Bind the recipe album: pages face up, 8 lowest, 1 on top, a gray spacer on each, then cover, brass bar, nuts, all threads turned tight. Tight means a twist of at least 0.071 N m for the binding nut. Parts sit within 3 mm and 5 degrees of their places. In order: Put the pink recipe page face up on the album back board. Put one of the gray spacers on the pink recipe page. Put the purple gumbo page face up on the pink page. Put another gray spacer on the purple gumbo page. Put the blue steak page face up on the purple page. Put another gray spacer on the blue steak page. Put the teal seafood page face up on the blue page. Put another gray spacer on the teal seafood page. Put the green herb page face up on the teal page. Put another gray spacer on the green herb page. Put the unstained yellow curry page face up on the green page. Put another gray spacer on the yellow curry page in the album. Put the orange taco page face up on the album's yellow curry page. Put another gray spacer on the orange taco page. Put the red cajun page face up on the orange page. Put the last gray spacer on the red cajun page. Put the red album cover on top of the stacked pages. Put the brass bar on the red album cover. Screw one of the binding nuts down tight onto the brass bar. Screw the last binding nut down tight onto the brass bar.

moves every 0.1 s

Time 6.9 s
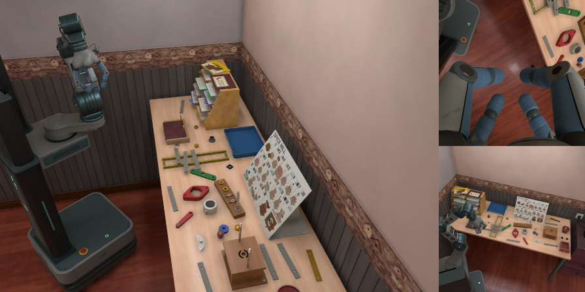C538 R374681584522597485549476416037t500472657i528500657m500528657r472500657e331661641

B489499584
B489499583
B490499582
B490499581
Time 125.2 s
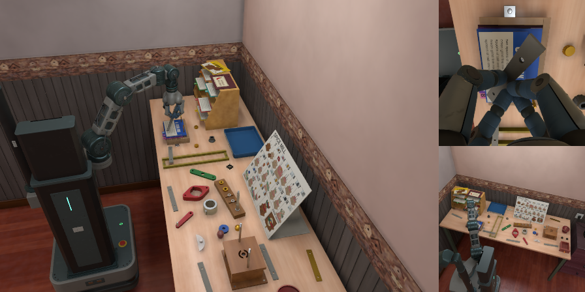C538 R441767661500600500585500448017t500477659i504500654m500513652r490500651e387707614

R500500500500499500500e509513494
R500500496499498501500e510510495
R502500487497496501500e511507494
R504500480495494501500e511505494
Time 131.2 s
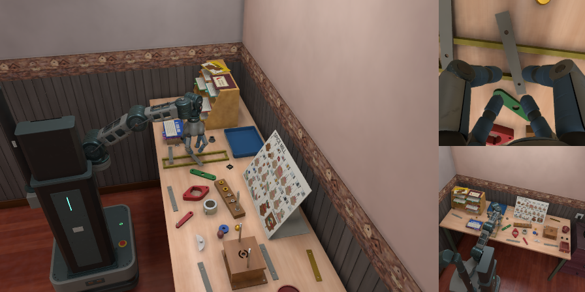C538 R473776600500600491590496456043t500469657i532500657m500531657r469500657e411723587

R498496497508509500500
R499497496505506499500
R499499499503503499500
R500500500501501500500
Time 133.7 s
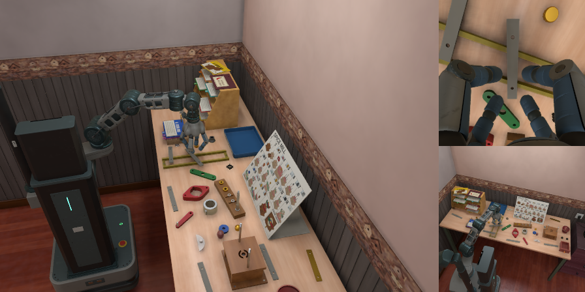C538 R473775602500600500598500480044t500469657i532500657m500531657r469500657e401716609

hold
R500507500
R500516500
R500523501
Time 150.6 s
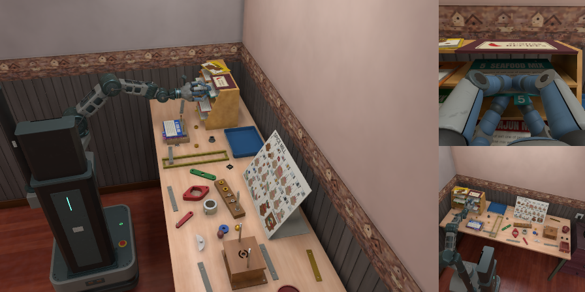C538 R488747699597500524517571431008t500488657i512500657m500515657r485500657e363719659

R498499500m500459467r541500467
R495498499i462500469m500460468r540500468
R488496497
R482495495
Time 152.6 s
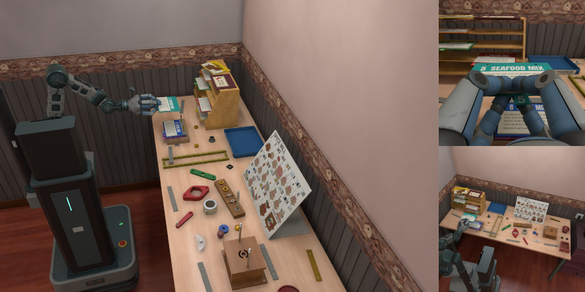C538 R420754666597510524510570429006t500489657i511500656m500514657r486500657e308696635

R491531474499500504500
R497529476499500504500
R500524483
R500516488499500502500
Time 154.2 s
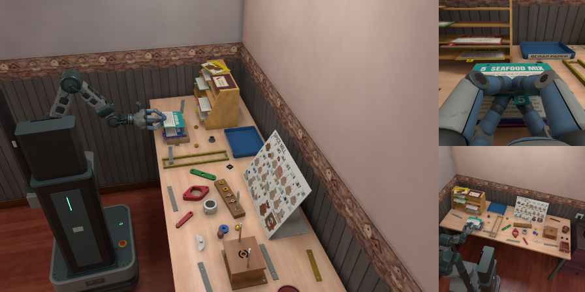C538 R428771659597512521506571429006t500489657i511500656m500514657r486500657e325703636

R504506502i463499469m499460468r540499467
R501507500i463499469m499460468r540499467
R500506500i463499469m499460468r540499467
R500505500i463499469m499460468r540499467
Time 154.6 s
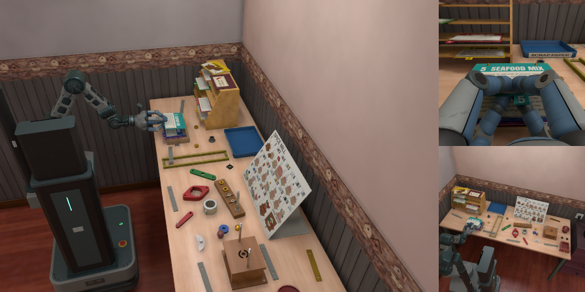C538 R429774659597511521507571430006t500489657i511500656m500514657r486500657e328705637

R500504500i463499469m499460468r540499467
Ri463499469m499460468r540499467
Ri463499469m499460468r540499467
Ri463499469m499460468r540499467
Rt499527481i463499469m499460468r540499467
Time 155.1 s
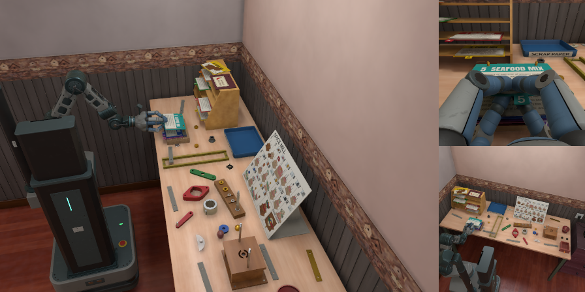C538 R429775659597512521507571430006t500489657i511500656m500514657r486500657e329705638

Ri463499469m498460467r540499467
R500501500500500501500t500515492i479499487m499478486r523499486
R501502499499500502500t500500501i499500500m500500501r499500500
R502503499499499503500t500498500i502500500m500502500r498500500
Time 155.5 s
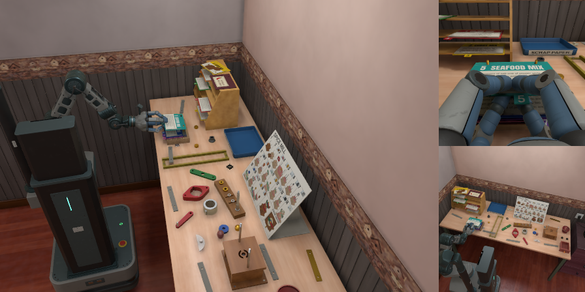C538 R429775659597514521505570429009t500487658i513500657m500515658r484500657e328705637

R502504499499499504500t500496500i504500500m500504500r496500500
R502504499499499505500t500489499i510500499m500509499r491500499
R502504500499499504500t500488500i512500500m500511500r490500500
R502503500499499502500
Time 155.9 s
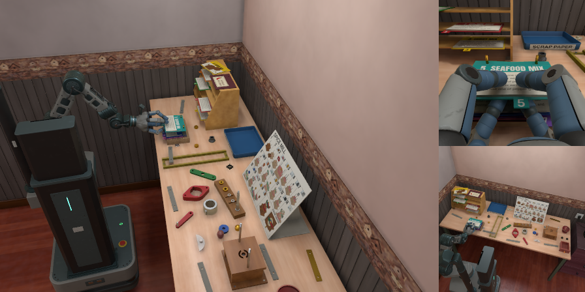C538 R430777658596519522502569428029t500476657i522500656m500524657r476500657e328704636

R501502500499499501500t500497500i504500501m500502500r498500500
R499500500r501500500
R496500499t500501500m500498500
R493501498i499500500
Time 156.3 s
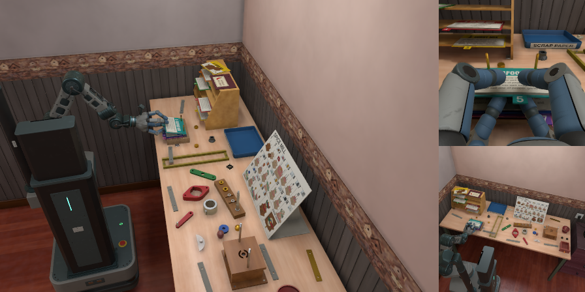C538 R429777658595520522503569428030t500475657i525500657m500525657r476500657e327704635

R491502498
R489503497
R489504497
R490504497
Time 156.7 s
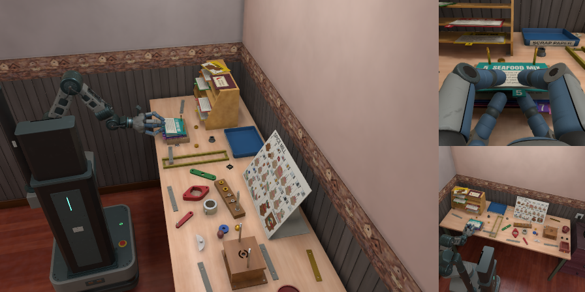C538 R424779657595520522503569428030t500476657i524500657m500524657r476500657e325704634

R491505498
R492505498
R494505498
R496500499
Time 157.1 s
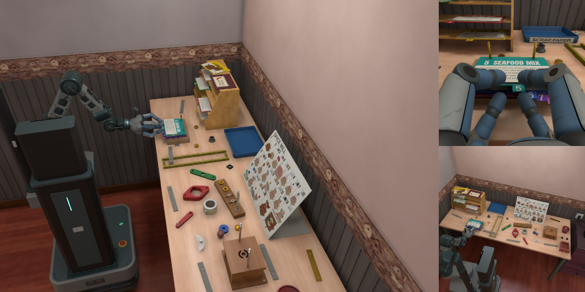C538 R421781656595520522503569428030t500476657i524500657m500524657r476500657e325704634

R496494499
R495487499
R494482499
R495481499
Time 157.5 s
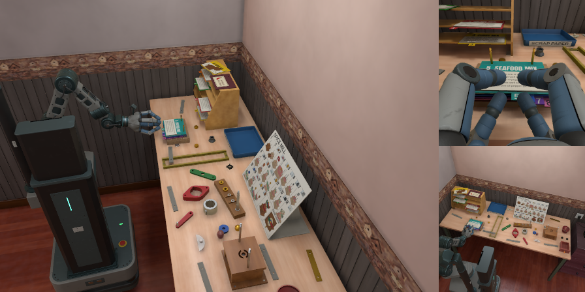C538 R419775656595520522503569428030t500476657i524500657m500524657r476500657e320701633

R496485499
R497490499
hold
R500499500
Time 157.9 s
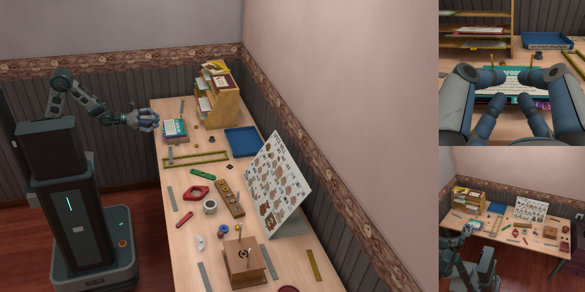C538 R418771656595520522503569428030t500476657i524500657m500524657r476500657e315699632

hold
hold
R499499503499499501500t500493500i507500500m500506500r493500500
R498499508497497502500m500507500
R497499513495495503500
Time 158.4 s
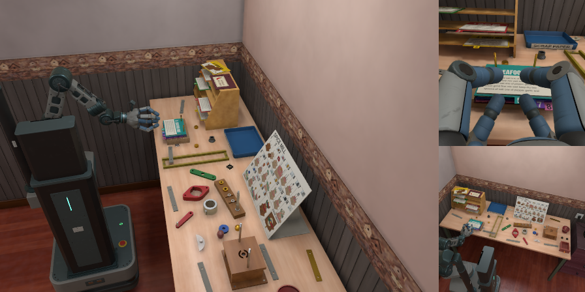C538 R417771658594522525503567426041t500470657i529500657m500529657r471500657e314699632

R496498517494494504500
R495498522491492505500
R493497526489490506500
R492497529489489507500
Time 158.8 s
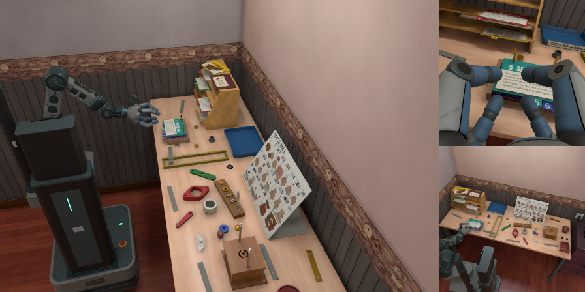C538 R415771668589533532508557418044t500469657i531500657m500531657r469500657e310697632

R492496530489489508500
R493497531488489508500
R493497531488489507500
R493497530489489507500
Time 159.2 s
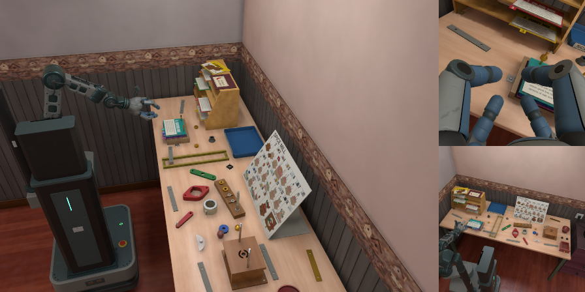C538 R412770681578549539517543411044t500469657i531500657m500531657r469500657e306696633

R493496528489490507500
R494497524491491506500
R495498520493493505500
R497499514495495504500
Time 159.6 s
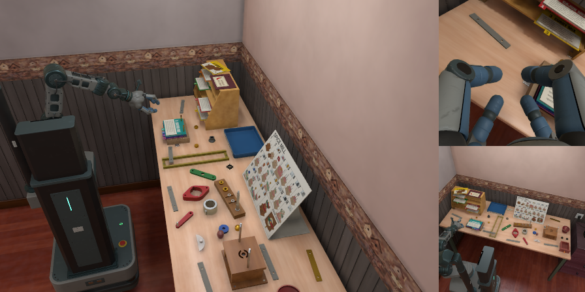C538 R409769691569560541524534409044t500469657i531500657m500531657r469500657e307696635

R498499510496496503500
R499499505
hold
hold
B501500499
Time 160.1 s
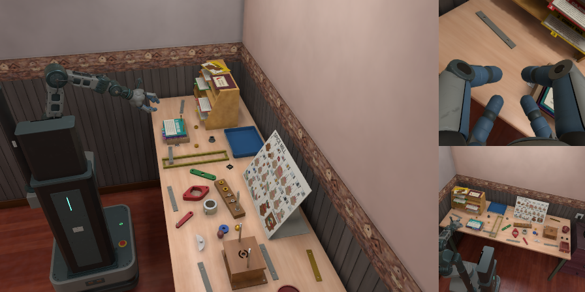C538 R409769693567562541526532409044t500469657i531500657m500531657r469500657e307696636

B507500495
B520500485
B534499474
B545499465
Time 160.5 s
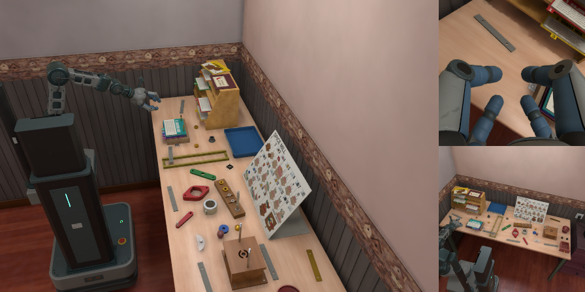C538 R411769697568562538522532408044t500469657i531500657m500531657r469500657e308696645

R501501500 B553498461
B558498457
B559497456
B556498459
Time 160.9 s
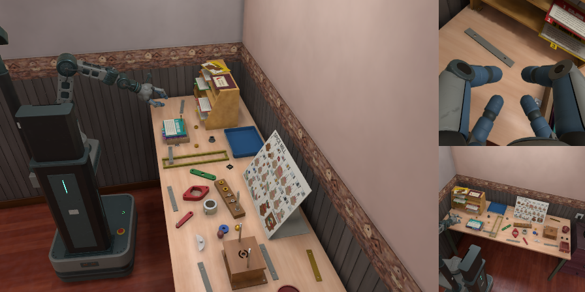C538 R420769708573562529510532406044t500469657i531500657m500531657r469500657e311696670

B550498464
B541499471
B530499479
R500499499 B516499489
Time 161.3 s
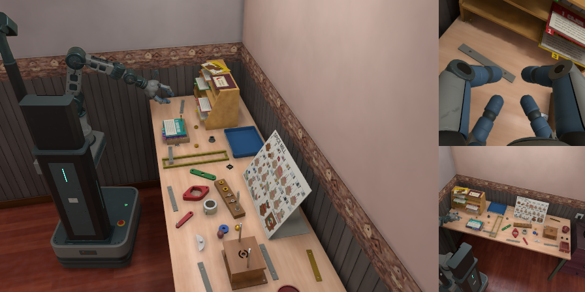C538 R428769717575562522501532405044t500469657i531500657m500531657r469500657e315696688

R499499500
hold
hold
hold
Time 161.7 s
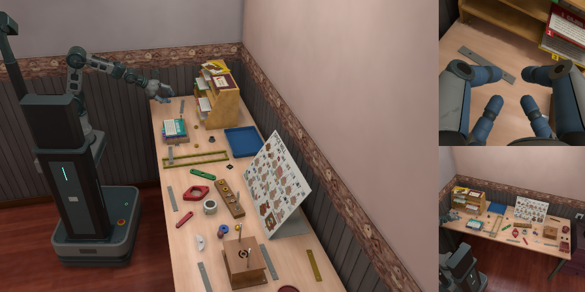C538 R428769717575562521500532405044t500469657i531500657m500531657r469500657e315696690

hold
hold
R501500501 B500500500
R503501503498499501500
R507504506496497503500
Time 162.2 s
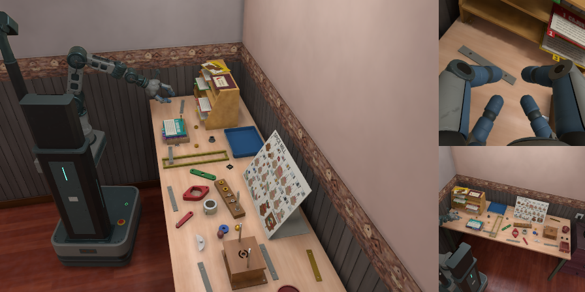C538 R429769718574563521501530405044t500469657i531500657m500531657r469500657e316696690

R512506511493494506500
R516508515491491508500
R519509518489489510500
R521511519487487512500
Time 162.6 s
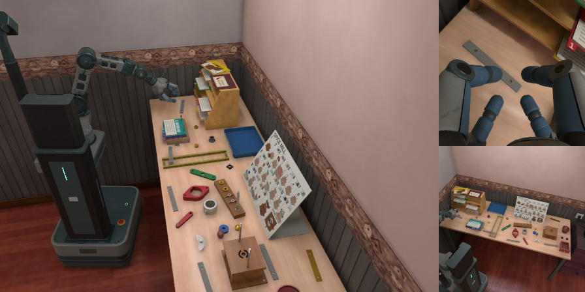C538 R436773724563575520511517402044t500469657i531500657m500531657r469500657e327698693

R522511520485485513500e546508514
R521510519485483514500e549508513
R519509516485482515500
R515507514486481516500
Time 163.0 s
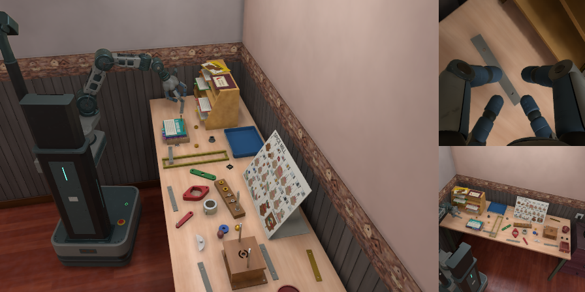C538 R443778731540590514534500406044t500469657i531500657m500531657r469500657e347703699

R511505511487480516500
R508503507489481516500
R504501504490482515500e541514505
R502500501491484514500e536513503
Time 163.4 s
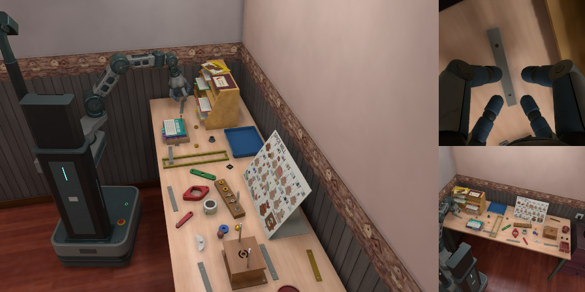C538 R446779733516599506559496419044t500469657i531500657m500531657r469500657e366710702

R500499499493486512500
R498498498495488510500
R497498498496491508500
R498499499498494506500
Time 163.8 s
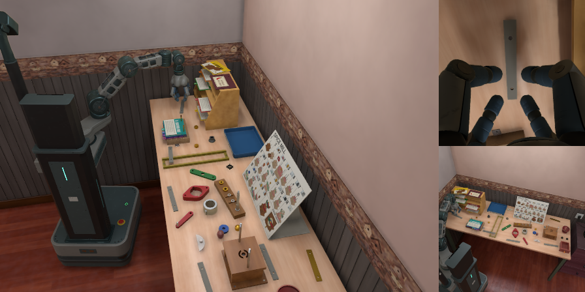C538 R445778732501600500571499430044t500469657i531500657m500531657r469500657e377714703

R499499500499497503500
R500499499
hold
hold
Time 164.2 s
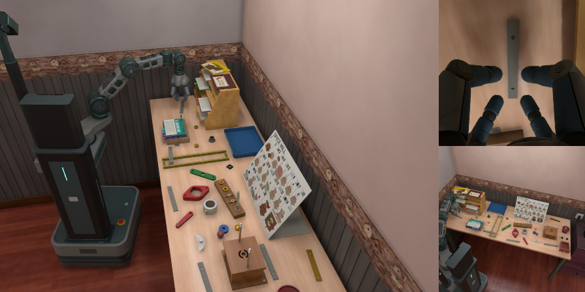C538 R445778732500600500572500431044t500469657i531500657m500531657r469500657e378716703

R501508500
R501517500
R501524500500499500500
R501525500
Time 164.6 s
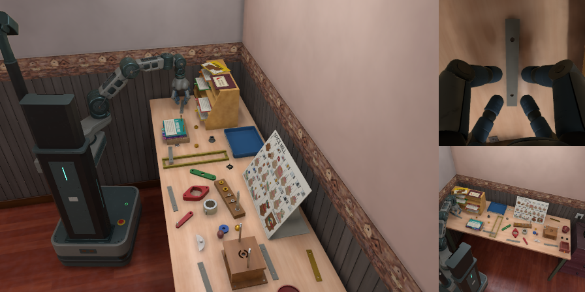C538 R445785732500600500573500432044t500469657i531500657m500531657r469500657e379717703

R501523500
R500518500
R500512500
R500508500
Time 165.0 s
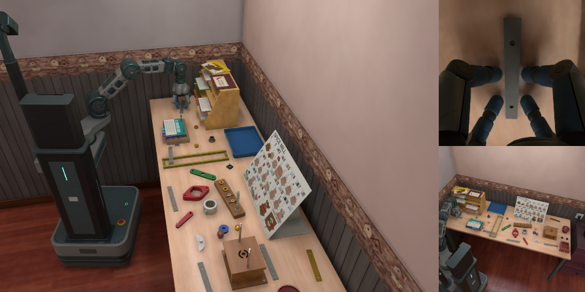C538 R445792732500600500573500432044t500469657i531500657m500531657r469500657e379718704

hold
R500501500
Rt500504500i496500500m500496500r504500500
hold
Rt500504500i496500500m500496500
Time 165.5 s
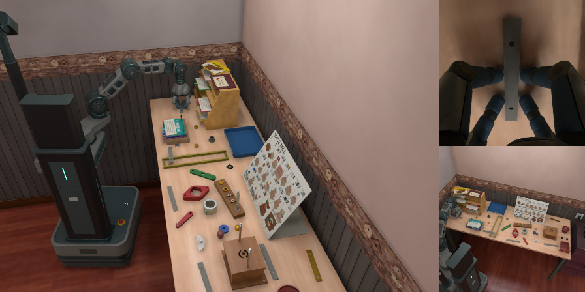C538 R445793732500600500573500432038t500472657i528500657m500528657r472500657e379718704

Rt500504500i496500500m500496500r504500500
Rt500504500i496500500m500496500r504500500
Rt500504500i496500500m500496500r504500500
Rt500505500i496500500m500496500r504500500
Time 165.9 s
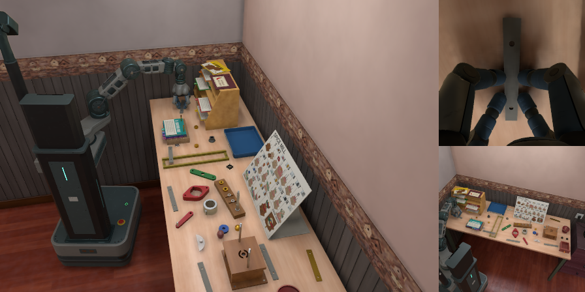C538 R445793732500600500573500432029t500476657i524500657m500524657r476500657e379718704

Ri496500500m500496500r504500500
Rt500505500i496500500m500496500r504500500
Rt500505500i496500500m500496500r504500500
Rt500505500i495500500m500495500r504500500
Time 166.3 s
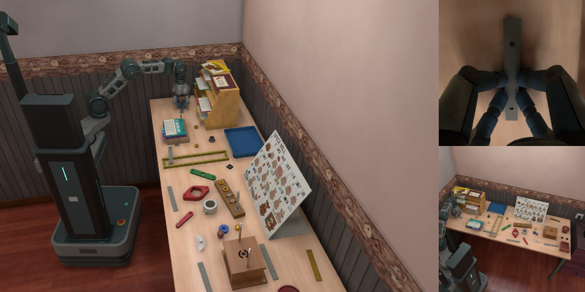C538 R445793732500600500573500432021t500480658i521500658m500521657r479500657e379718704

Rt500506500i495500500m500495500r505500500
Rt500501500i499500500m500495500r505500500
Rt500505497i493500497m500494497r506500497
Rt500511494i485500492m500486492r514500492
Rt500516491i477500487m500478487r522500487
Rt500517491i476500486m500476486r523500486
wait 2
R500498499r523500487
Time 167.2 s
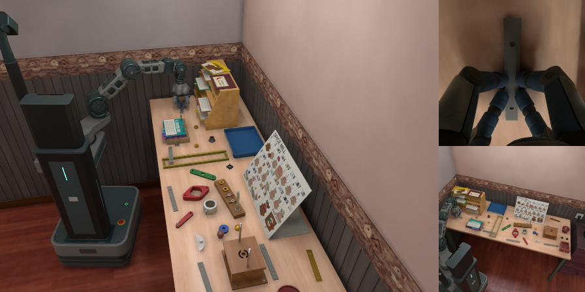C538 R445792732500600500573500432020t500481658i520500658m500520658r480500658e379718704

R500493500
R500485500
R500479500
R500472500
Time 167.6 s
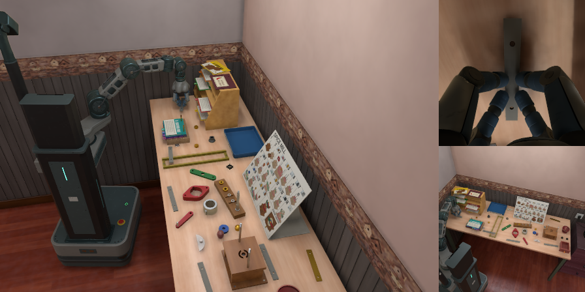C538 R445787732500600500573500432020t500481658i520500658m500520658r480500658e379717704

R500466500
R500464497
R499466492500499500500
R499472483e500486484
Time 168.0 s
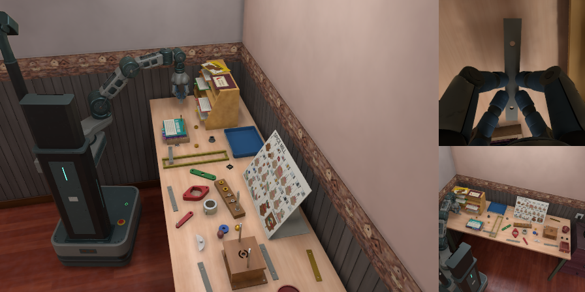C538 R445773731500600500573500432020t500481658i520500658m500520658r480500658e379714702

R499478475500498500500e499481477
R500486464500497500500e494484478
R498493458500496500500e489487482
R497498452500496500500e487489483
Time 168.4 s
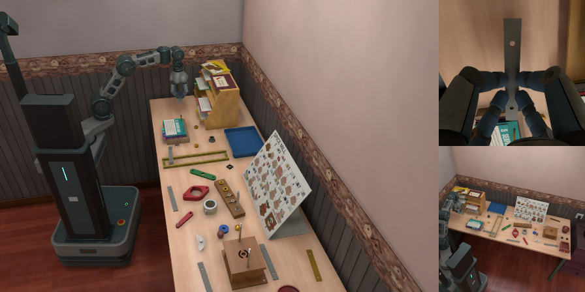C538 R444766717501600500576500435020t500481658i520500658m500520658r480500658e376708693

R498500448500496500500e488489481
R498502446499496501500
R498502446499496501500
R498502447500496500500
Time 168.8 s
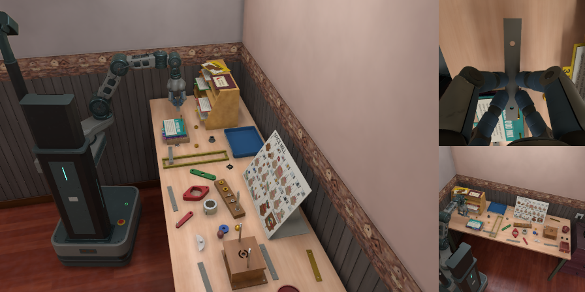C538 R443767695500600500580500440020t500481658i520500658m500520658r480500658e371703685

R498501447500496500500
R499501448499496500500
R499502451499497500500
R498502457499497500500
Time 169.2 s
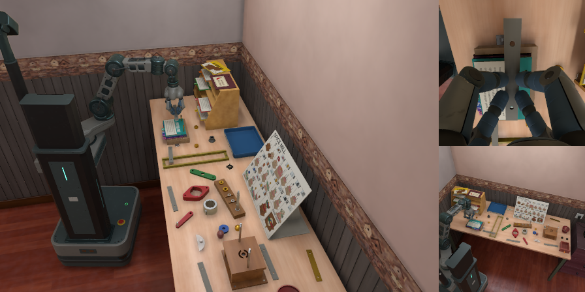C538 R442767673501600501583500444020t500481658i520500658m500520658r480500658e369701677

R498501465500497500500
R499500475
R500500483499499501500
R500501492
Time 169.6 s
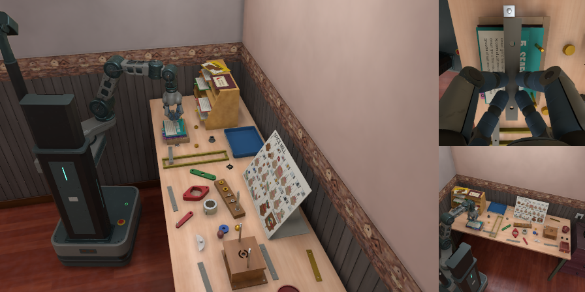C538 R442767661500600500585500447020t500481658i520500658m500520658r480500658e370700672

R500501498
hold
hold
hold
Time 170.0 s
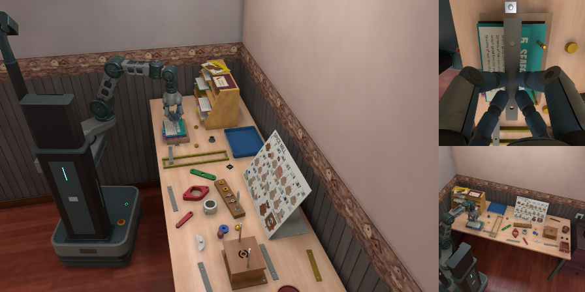C538 R442768660500600500585500447020t500481658i520500658m500520658r480500658e370700672

R504500501
R509500501
R516501501501500499500
R520502502
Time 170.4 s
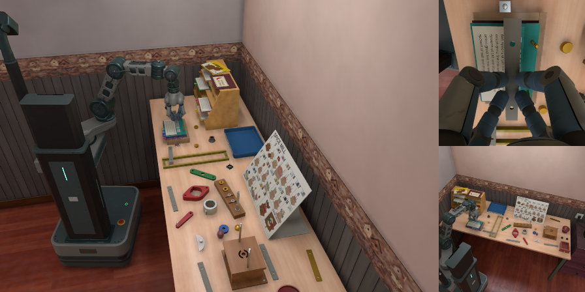C538 R445768660500600500585500447020t500481658i520500658m500520658r480500658e373702671

R520503502
R517503502500499500500
R511504501
R506505501
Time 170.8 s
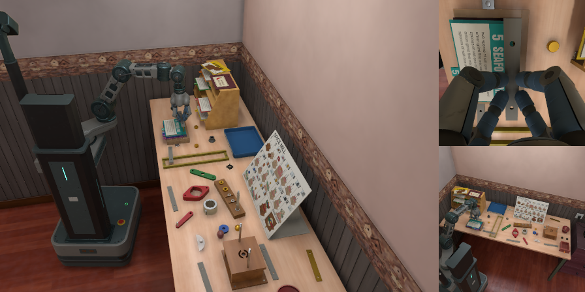C538 R452769661500600501585500448020t500481658i520500658m500520658r480500658e380705670

R503505500
R501505500
R500505500
R500503501
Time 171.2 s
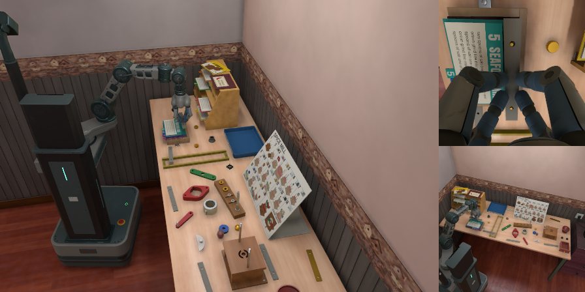C538 R453771661500600501585500448020t500481658i520500658m500520658r480500658e381705670

hold
R500501500
hold
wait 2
R500504500
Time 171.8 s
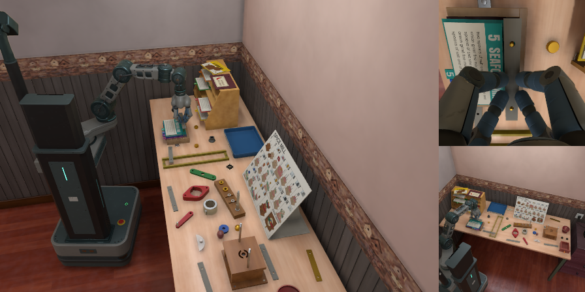C538 R453772661501600501585500448020t500481658i520500658m500520658r480500658e381705670

R500509500
R500514500
R500518500
R500523500
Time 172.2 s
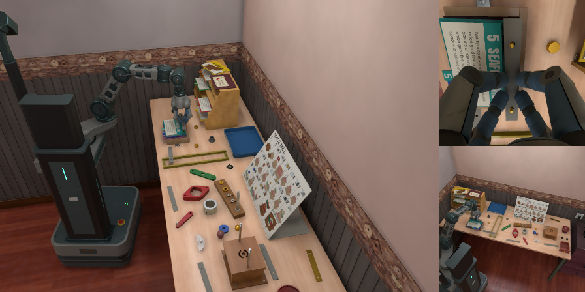C538 R453774661502600501585499448019t500481657i520500658m500520658r481500657e380705670

R500526500m500477487
R501512501t500511494i482500490m500483490r516500491
Rt500502498i495500496m500495496r504500497
Rt500495500i504500499m500504499r496500500
